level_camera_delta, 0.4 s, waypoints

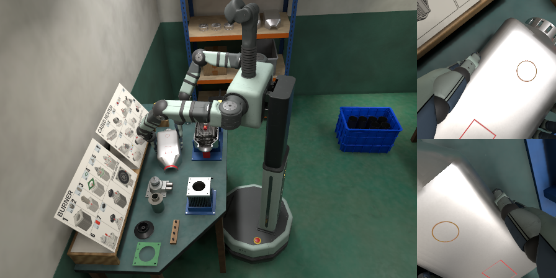R -312 1196 1303, -81 51 -29, 57 80 -19, 26, tips 49 87 60, 22 121 81, 3 129 85, -15 122 81. L -331 1195 1274, 81 52 28, 57 -80 -18, 27, tips 47 -87 63, 22 -122 79, 3 -130 84, -15 -123 80. Base. Camera 2060, -5 68 73, 100 7 0

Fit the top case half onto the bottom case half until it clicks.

R494499495500500502499t493499505i500499501m500499500r500499500 L506501505502501498496t500500500i502505505m502504504r502504505 B500500500
